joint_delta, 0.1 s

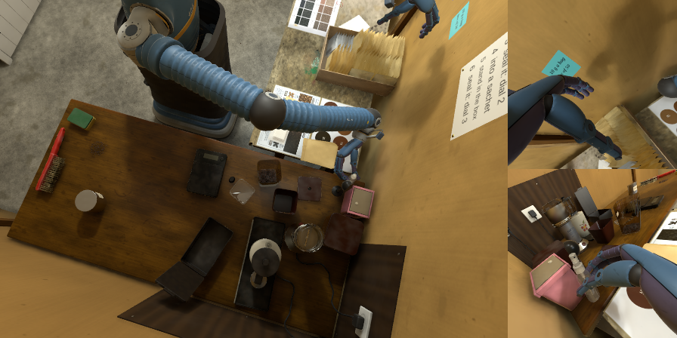R joints 111 20 -138 66 76 -108 -141, 923 -433 813, 45 -80 -40, -89 -45 -11, 27, tips 15 22 144, 24 64 142, 6 64 142, -11 59 138. L joints 101 13 -53 77 49 -104 48, 873 -13 1159, 0 0 -100, -100 0 0, 116, tips 15 27 139, 23 -111 142, 6 -111 142, -11 -112 137. Torso joints 229. Camera 600 -772 1982, -5 22 -97, 96 28 1

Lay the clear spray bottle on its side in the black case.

R500512528514505511590485t501517500i498488496m500492497r500498499 L500500500499500500500500
